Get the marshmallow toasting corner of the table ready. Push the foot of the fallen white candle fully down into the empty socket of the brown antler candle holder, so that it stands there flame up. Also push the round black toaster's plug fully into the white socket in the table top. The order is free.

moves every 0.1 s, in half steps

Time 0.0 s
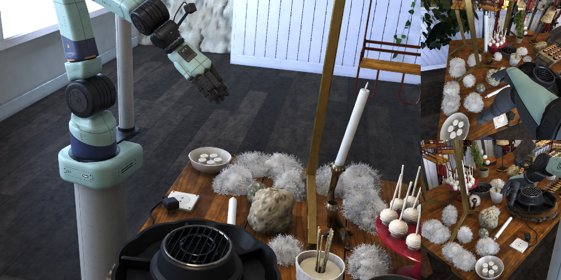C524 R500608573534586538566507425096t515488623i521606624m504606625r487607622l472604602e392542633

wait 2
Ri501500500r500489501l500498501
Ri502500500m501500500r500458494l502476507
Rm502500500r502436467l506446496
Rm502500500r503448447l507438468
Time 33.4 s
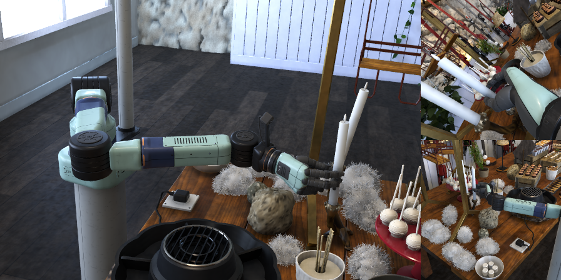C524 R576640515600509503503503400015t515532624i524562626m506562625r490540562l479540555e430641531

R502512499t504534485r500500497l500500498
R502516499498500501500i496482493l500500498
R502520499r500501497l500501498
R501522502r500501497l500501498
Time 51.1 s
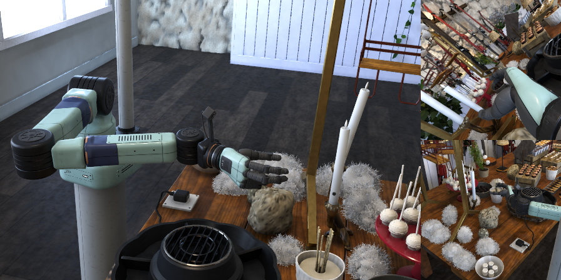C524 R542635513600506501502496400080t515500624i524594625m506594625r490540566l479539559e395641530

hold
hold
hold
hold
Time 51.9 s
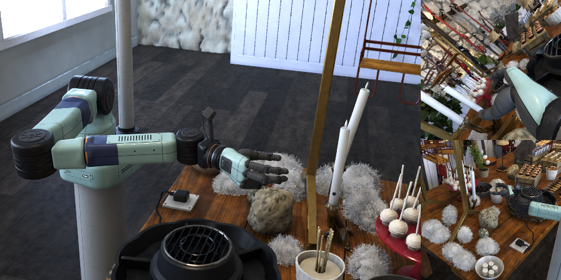C524 R542635513600506501502496400080t515500624i524594625m506594625r490540566l479539559e395641530

done
